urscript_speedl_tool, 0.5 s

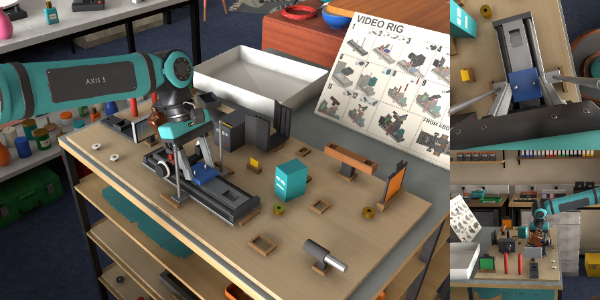R -65 602 803, 26 93 -27, -71 0 -71, 53. Base. Camera 665, -1 57 82, 100 1 0

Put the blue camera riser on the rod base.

speedl(in_tool([0.000, 0.000, 0.002, 0.00, 0.00, 0.00]), a=5)
rq_move(155)
set_base([0.000, 0.000, 0.000])
